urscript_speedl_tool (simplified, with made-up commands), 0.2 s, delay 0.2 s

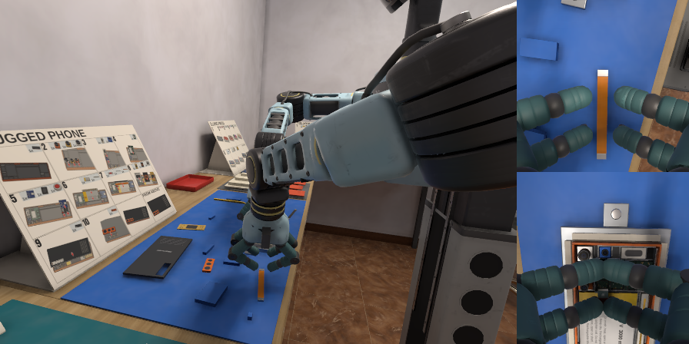R 24 298 663, -4 98 -20, -98 0 20, 0, tips 19 -5 108, 19 6 108, -19 8 109, -19 -8 109. L 26 296 511, 0 95 30, 100 0 -2, 15, tips 19 15 109, 19 -15 109, -19 -16 109, -19 16 109. Base. Camera 326, 1 21 98, 100 -6 0

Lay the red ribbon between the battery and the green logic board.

right: speedl(in_tool([-0.008, 0.001, 0.033, 0.00, 0.00, 0.00]), a=5)
right: rq_move(255)
right: set_thumb([0.000, 0.000, 0.000])
right: set_index([0.000, 0.000, 0.000])
right: set_middle([0.000, 0.000, 0.000])
right: set_ring([0.000, 0.000, 0.000])
left: speedl(in_tool([0.000, 0.000, 0.000, 0.00, 0.00, 0.00]), a=5)
left: rq_move(220)
left: set_thumb([0.000, 0.000, 0.000])
left: set_index([0.000, 0.000, 0.000])
left: set_middle([0.000, 0.000, 0.000])
left: set_ring([0.000, 0.000, 0.000])
set_base([0.000, 0.000, 0.00])
